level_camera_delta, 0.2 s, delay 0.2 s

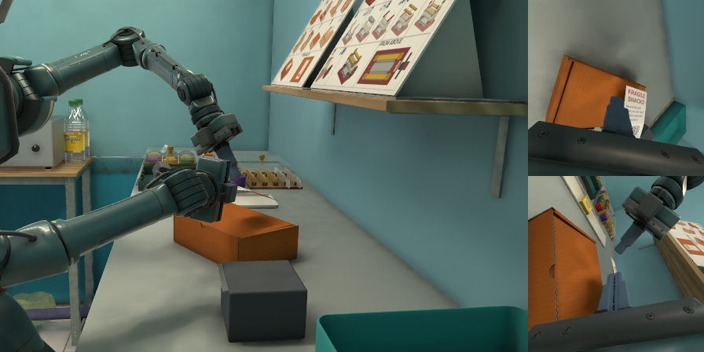R -64 211 967, 26 15 95, 14 -98 11, 0. L -57 208 1081, 46 85 -26, 67 -53 -53, 0. Base. Camera 361, 1 19 98, 100 -4 0

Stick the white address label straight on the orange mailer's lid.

R494546504500498500499 L539552459500499499500 B500500500
